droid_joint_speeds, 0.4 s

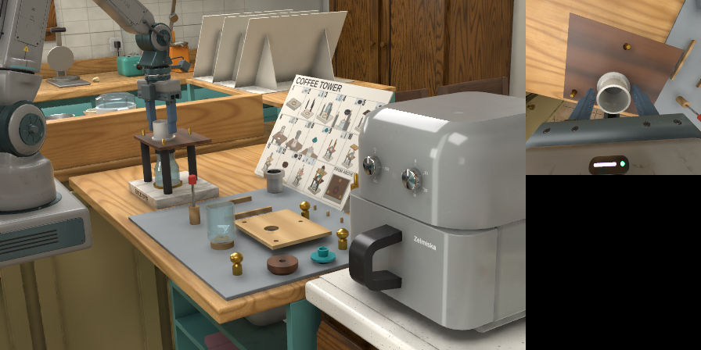R joints -34 15 -15 119 5 46 -5, 444 151 1071, 1 0 -100, 37 -93 0, 60. Torso joints 599. Base. Camera -154 -1482 1422, 46 85 -27, 87 -48 -5

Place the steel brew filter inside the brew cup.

[0.00, -0.09, -0.01, -0.06, -0.04, 0.14, 0.02, 0.45, 0.000, 0.000, 0.000, 0.000]
